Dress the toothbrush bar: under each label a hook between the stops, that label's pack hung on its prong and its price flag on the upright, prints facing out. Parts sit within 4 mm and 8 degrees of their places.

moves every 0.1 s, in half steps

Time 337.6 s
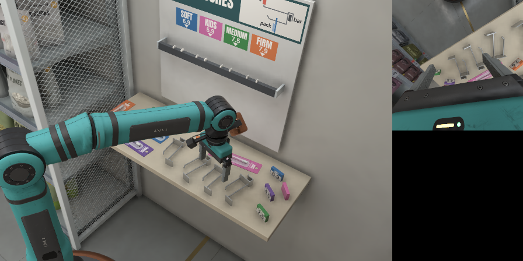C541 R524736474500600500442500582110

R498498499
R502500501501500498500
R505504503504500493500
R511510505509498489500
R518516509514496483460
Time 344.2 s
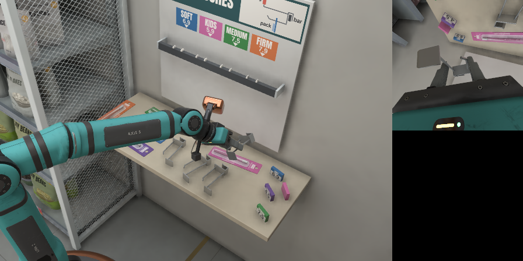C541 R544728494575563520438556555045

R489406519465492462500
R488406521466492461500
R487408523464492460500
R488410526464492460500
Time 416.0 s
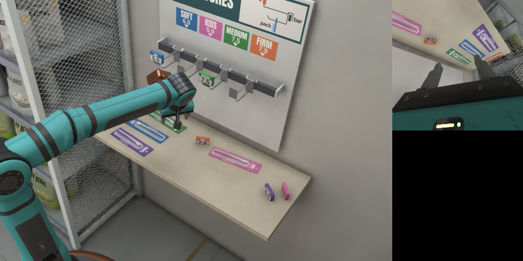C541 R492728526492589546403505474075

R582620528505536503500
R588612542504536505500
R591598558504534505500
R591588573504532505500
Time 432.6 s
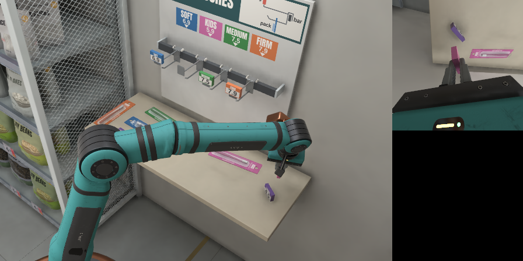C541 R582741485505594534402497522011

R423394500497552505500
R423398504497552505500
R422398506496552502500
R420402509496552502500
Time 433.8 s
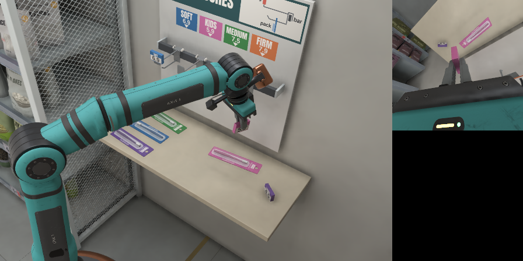C541 R544700491522596517451496587011

R403434548496552499500
R404438554496552499500
R404440558497554498500
R404442561497554498500
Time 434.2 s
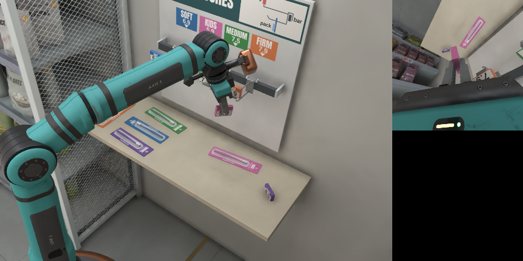C541 R530690498526596508477499597011

R405446564497552498500
R405450567497552498500
R407452571498552496500
R406454572496552495500
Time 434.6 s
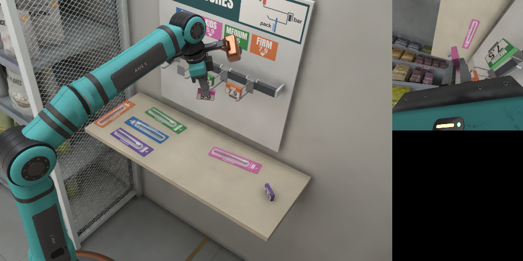C541 R515682508529596498505500600011

R408456573497552493500
R410458574497552493500
R412460578497552493500
R417464584497552493500
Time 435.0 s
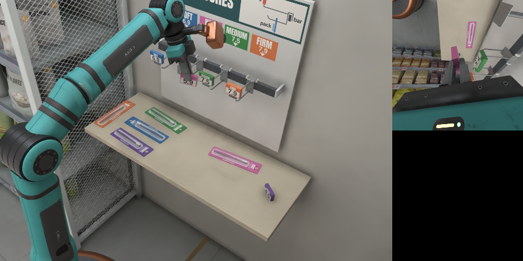C541 R501676520531594488532501595011

R427470591497550493500
R447478594499546494500
R471486598498538496500
R497498587499526497500
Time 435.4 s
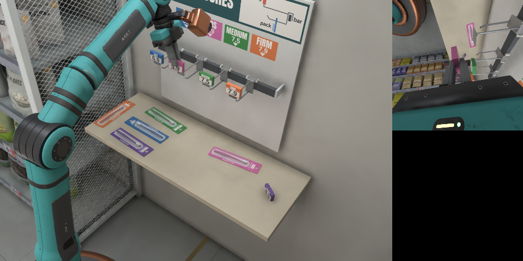C541 R492672534530593480554500584011

R517504572498514499500
R524508550
R523504530
R516504516
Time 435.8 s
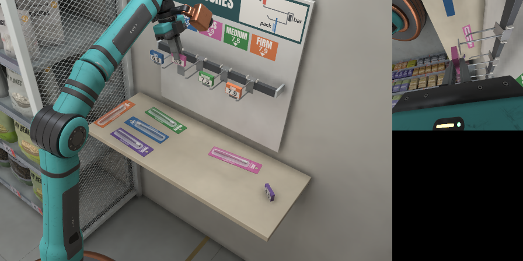C541 R494673544529593477560501580011

R508500506
hold
hold
hold
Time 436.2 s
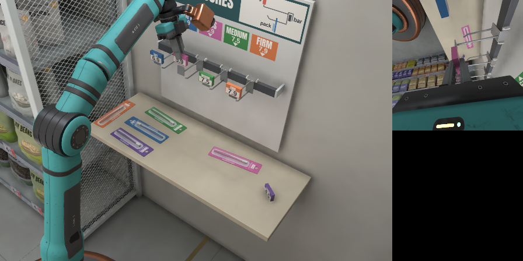C541 R495673545529593477560501580011

hold
hold
hold
R501498496
R500498493
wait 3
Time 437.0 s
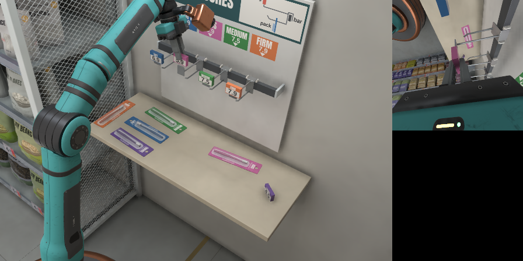C541 R496673545529593477560501580011

hold
R501504498501500498500
R500512500
R500518500
R500522500501500498500
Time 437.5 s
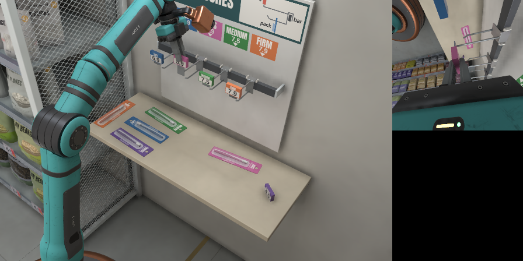C541 R496676545530593478559500580011

R499526497
R499532497
R499530497
R499526497
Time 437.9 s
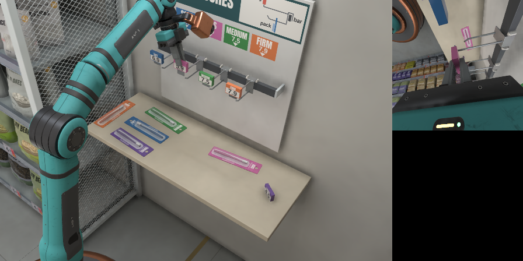C541 R496680545530593478560500580011

R499516497
hold
hold
hold
hold
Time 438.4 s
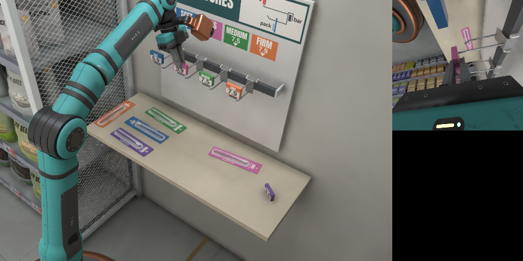C541 R496682545530593478560500580011

R499498497500500500519
hold
hold
hold
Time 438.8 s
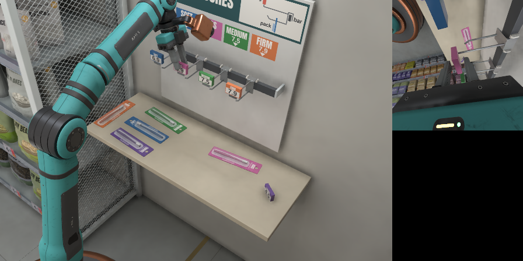C541 R496682545530593478560500580030

hold
hold
R499484497
R498468496501500498500
